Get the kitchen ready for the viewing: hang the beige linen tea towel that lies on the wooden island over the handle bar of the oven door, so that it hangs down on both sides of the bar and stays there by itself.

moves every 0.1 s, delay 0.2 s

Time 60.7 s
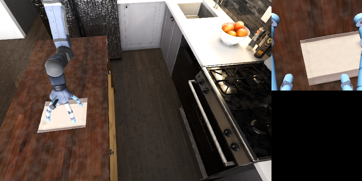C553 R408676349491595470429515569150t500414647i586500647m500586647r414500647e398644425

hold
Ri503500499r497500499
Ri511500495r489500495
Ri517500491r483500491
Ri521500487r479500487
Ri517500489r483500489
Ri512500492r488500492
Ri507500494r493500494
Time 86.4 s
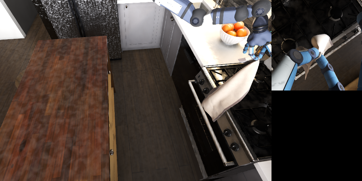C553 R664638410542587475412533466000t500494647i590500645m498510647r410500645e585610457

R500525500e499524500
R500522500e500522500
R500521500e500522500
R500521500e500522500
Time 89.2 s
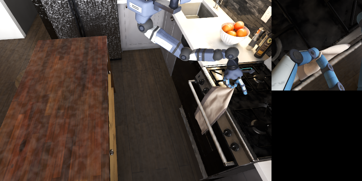C553 R664697410542587475412533466000t500494647i590500645m499510647r410500645e585670457

hold
hold
hold
hold
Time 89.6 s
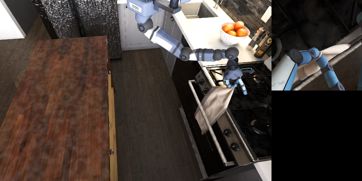C553 R664698410542587475412533466000t500494647i590500645m499510647r410500645e585670457

hold
hold
R491504499
R480508497500501501500
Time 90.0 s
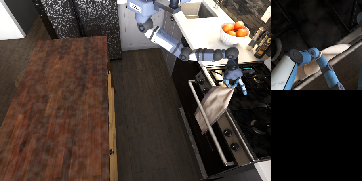C553 R664698410542587475412533466000t500494647i590500645m499510647r410500645e585670457

R469513496500502502500
R464515495500502502500
R461517495500501503500
R460517495499501503500
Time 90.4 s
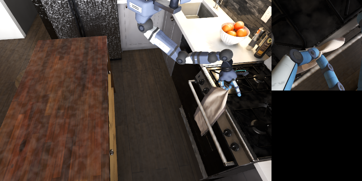C553 R652702409540588474411531468000t500494647i590500645m499510647r410500645e579681457

R458518495499502502500
R456521495499503502500
R455524494498503501500
R455525494498502501500
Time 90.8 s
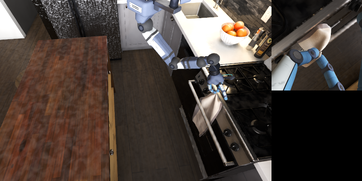C553 R633711407537589472409528470000t500494647i590500645m499510647r410500645e568695457

R454526494498503501500
R456528494497503501500
R460534495498503502500
R465539496499503502500
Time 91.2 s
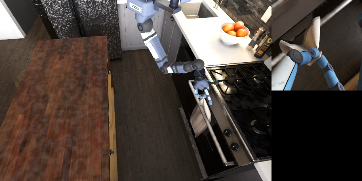C553 R613722404535588467408527472000t500494647i590500645m499510647r410500645e553708461

R473544496500504502500
R478548497501504502500
R481549497501503501500
R482550498501503501500
